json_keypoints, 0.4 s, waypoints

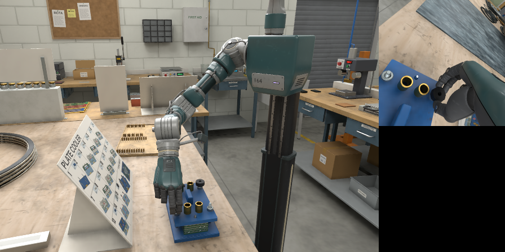R 612 41 87, 0 0 -100, 65 76 0, 21, tips 14 31 123, 24 68 125, 7 65 125, -10 40 62, -21 39 56. Base. Camera 1043 529 545, -67 -67 -32, -70 71 0
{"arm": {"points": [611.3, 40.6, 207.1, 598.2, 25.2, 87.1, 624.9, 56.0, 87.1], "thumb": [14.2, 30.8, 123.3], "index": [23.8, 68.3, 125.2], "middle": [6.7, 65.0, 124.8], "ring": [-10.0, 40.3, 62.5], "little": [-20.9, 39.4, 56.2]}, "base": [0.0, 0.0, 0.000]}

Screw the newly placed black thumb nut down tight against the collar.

{"arm": {"points": [608.6, 42.0, 206.8, 595.9, 40.8, 86.7, 622.7, 43.5, 86.9], "thumb": [14.8, 31.7, 123.4], "index": [23.0, 67.8, 125.0], "middle": [6.9, 63.8, 124.8], "ring": [-9.9, 40.2, 61.7], "little": [-20.8, 39.9, 55.8]}, "base": [0.0, -0.1, -0.001]}
